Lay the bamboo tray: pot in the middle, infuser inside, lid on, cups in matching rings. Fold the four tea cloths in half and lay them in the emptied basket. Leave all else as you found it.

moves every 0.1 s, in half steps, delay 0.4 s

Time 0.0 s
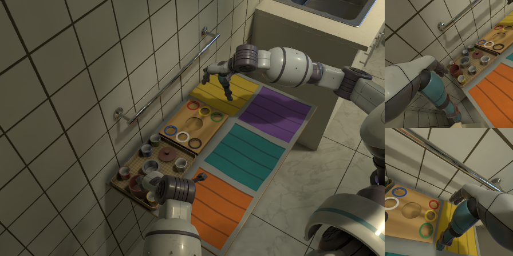C551 R517780525500600500430500571119t521486652i530630654m506630655e647758507 L465770392500600500570501428119t521513652i530370654m506370654e486733258

hold
B500499500
B500496502
B500492503
B500488505
B499485506
B499481508
B499478510
B500475511
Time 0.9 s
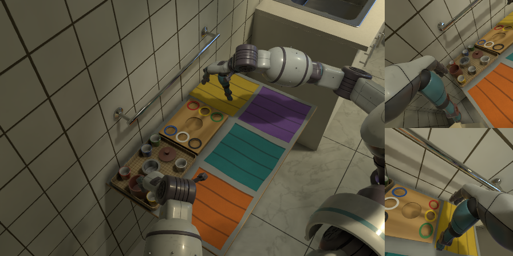C551 R517780526500600500430500571119t521486652i530630654m506630655e647758509 L466771392500600500570501429119t521513652i530370654m506370654e488733259

B500472512
B499469513
B499467514
B499465515
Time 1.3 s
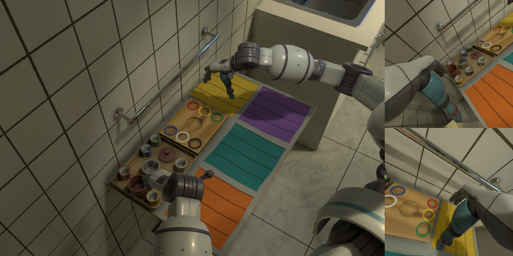C551 R519780528500600500428500569119t521486652i530630654m506630655e649758514 L471770394500600500572501430119t521513652i530370654m506370654e495733260

B499463516
B499462516
B499462516
B499461516
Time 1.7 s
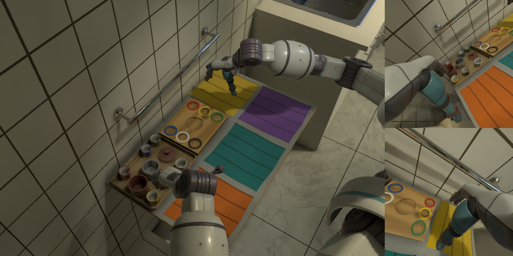C551 R521781533500600500425500566119t521486652i530630654m506630655e652758524 L479771396500600500574500433119t521513652i530370654m506370654e508733264

B499461517
B500462517
B500462516
B499463515
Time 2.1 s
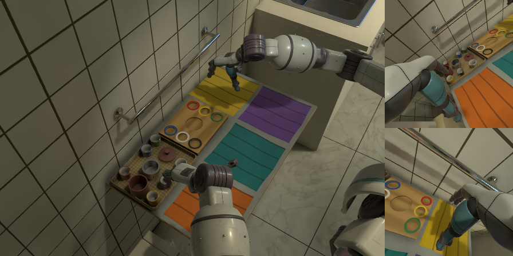C551 R525780538500600500422500563119t521486652i530630654m506630655e656758535 L489770400500600500577501437119t521513652i530370654m506370654e525733269

B499465515
B499467515
B499469513
B499472512
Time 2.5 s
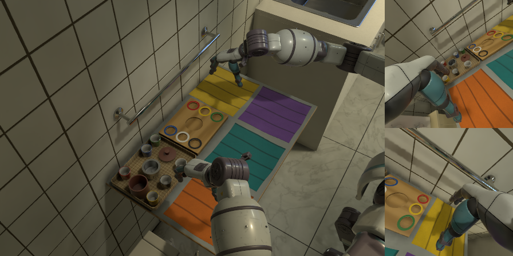C551 R527780544500600500419500559119t521486652i530630654m506630655e659758548 L498770404499600500581501441119t521513652i530370654m506370654e541733275

B500475511
B500477510
B499480508
B499484507
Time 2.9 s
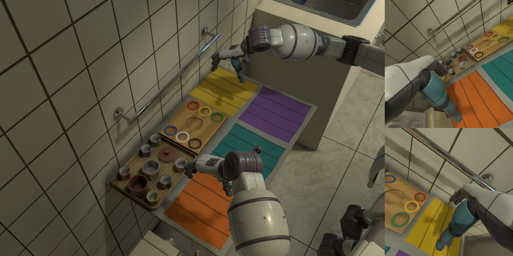C551 R530780549500600500417500555119t521486652i530630654m506630655e661758559 L507770408499600500583501444119t521513652i530370654m506370654e555733281

B500488505
B500492503
B500496502
hold
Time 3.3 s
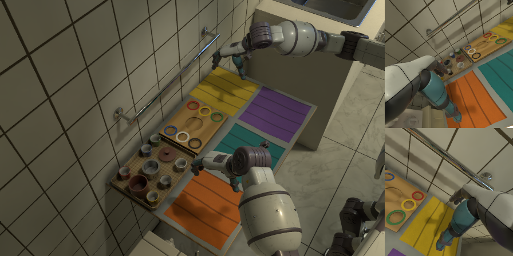C551 R531781553500600500415500553119t521486652i530630654m506630655e662758566 L512770412500600500585500447119t521513652i530370654m506370654e564733286

hold
hold
hold
hold
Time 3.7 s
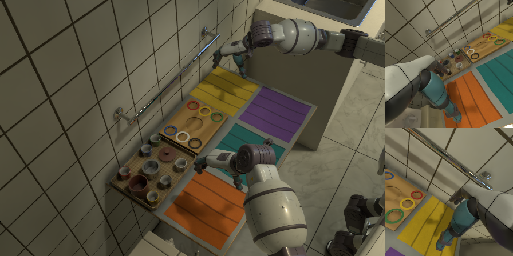C551 R531781555500600500414500552119t521486652i530630654m506630655e662758569 L515770413499600500585501448119t521513652i530370654m506370654e567733288

L487500508500496500500t500499501i500501501m500502500
L470502515500490500500t500495501i500505501m500505500
L451504522500482500500t500492501i500508501m500508500
L434502530500476500500i500509500m500505500
